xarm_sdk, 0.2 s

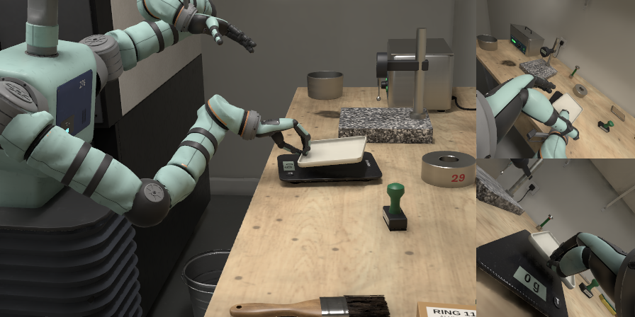R 588 96 53, 55 8 -83, 82 12 55, 0, tips 15 37 102, 16 47 104, 4 45 103. L 446 131 289, 67 -60 -44, -56 -79 24, 81, tips 13 10 103, 18 -89 104, 3 -89 105. Camera 718 -1306 528, -18 93 -33, 98 18 -4
right.set_servo_cartesian([587.9, 96.5, 52.8, 146.4, -0.3, 98.2])
right.set_gripper_position(0)
right.move_thumb(14.7, 37.1, 101.7)
right.move_index(16.4, 47.1, 104.4)
right.move_middle(4.1, 45.2, 103.2)
left.set_servo_cartesian([445.7, 130.9, 288.7, 151.5, -60.1, -10.1])
left.set_gripper_position(850)
left.move_thumb(12.7, 10.2, 103.3)
left.move_index(17.8, -89.0, 104.3)
left.move_middle(3.4, -89.5, 105.3)

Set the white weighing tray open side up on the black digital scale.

right.set_servo_cartesian([587.1, 105.4, 38.7, 146.3, -0.4, 98.4])
right.move_thumb(14.5, 55.3, 92.6)
right.move_index(16.7, 28.5, 95.0)
right.move_middle(4.2, 38.7, 99.6)
left.set_servo_cartesian([445.6, 130.6, 288.8, 151.7, -60.2, -10.2])
